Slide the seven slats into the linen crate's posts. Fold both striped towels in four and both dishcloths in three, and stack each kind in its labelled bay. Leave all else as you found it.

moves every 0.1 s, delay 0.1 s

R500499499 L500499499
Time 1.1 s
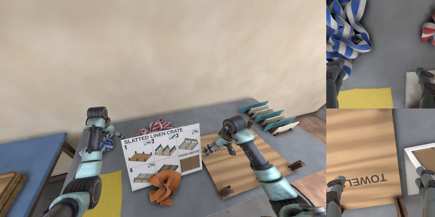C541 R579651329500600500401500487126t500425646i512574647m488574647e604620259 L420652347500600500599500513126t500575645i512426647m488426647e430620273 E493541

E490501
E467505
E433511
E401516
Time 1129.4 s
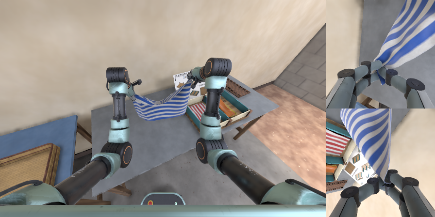C548 R543589387488566575419450531000t500501642i512503647m488498645e548610291 L453613377499587549541546421000t500505643i512494644m488494645e455612288 E500548

R507508484496513512500 L491491492505507504500
R507507484497514513500 L491490492505507505500
R506506485497514513500 L492491491504506505500
R506507485497514513500 L492492491504506505500
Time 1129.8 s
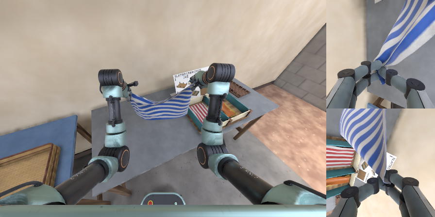C548 R546593381490568573437439548000t500501642i512503647m488498645e550613287 L449609374499583556529554421000t500505643i512494644m488494645e452615285 E500548

R506506485497514512500 L492492492505506504500
R506506485497514512500 L492492492505506504500
R505506485497514513500 L492492491505506505500
R505506485497514513500 L492493491505507505500
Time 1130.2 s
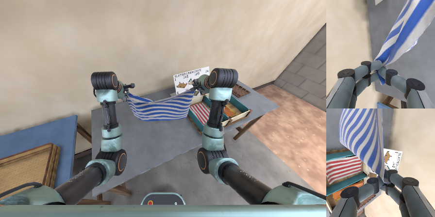C548 R549595375493569572460432562000t500501642i512503647m488498645e550616283 L445605371499579562518561423000t500505643i512494644m488494645e449618282 E500548

R506505486497514513500 L493494491504507505500
R506505487497513512500 L493493491504506505500
R505505488498512511500 L495494492504505505500
R504503490498510509500 L496495493504505504500
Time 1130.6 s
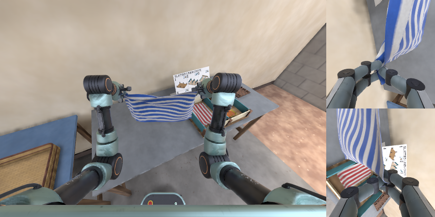C548 R551598369494571570486430570000t500501642i512503647m488498646e552619280 L442603368499575567506566426000t500505643i512494644m488494645e445620279 E500548

R503502492498508507500 L497496494503504502500
R502501495499505505500 L497498496502502501500
L499499498501501501500
R500499498500501501500
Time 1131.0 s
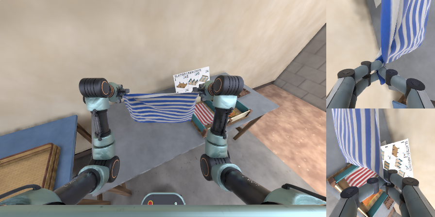C548 R552599367494572569499431572000t500501642i512503647m488498646e553620279 L441602367500572569501569428000t500505643i512494644m488494645e442622277 E500548

L500499499
R500499499
hold
hold
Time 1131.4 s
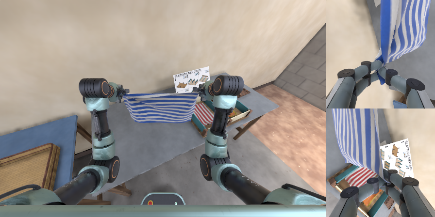C548 R552599367495572569500431572000t500501642i512503647m488498646e552620278 L441602367500572570500570428000t500505643i512494644m488494645e442622277 E500548

hold
hold
hold
hold
